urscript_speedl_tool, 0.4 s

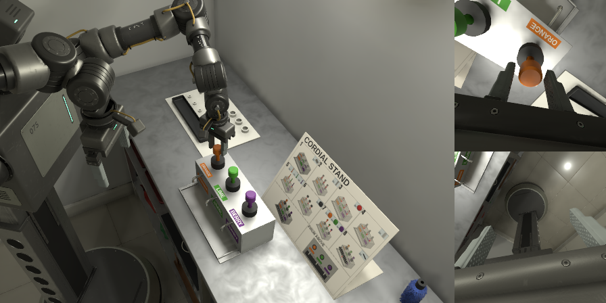R -247 661 608, 0 100 0, -21 0 -98, 110. L -30 966 947, 0 100 0, -76 0 65, 44. Base. Camera 1171, 0 72 69, 100 0 0

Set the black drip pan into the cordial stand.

speedl(in_tool([0.000, 0.000, 0.000, 0.00, 0.00, 0.00]), a=5) # right
rq_move(0) # right
speedl(in_tool([0.000, 0.000, -0.027, 0.00, 0.00, 0.00]), a=5) # left
rq_move(154) # left
set_base([0.000, 0.000, 0.000])
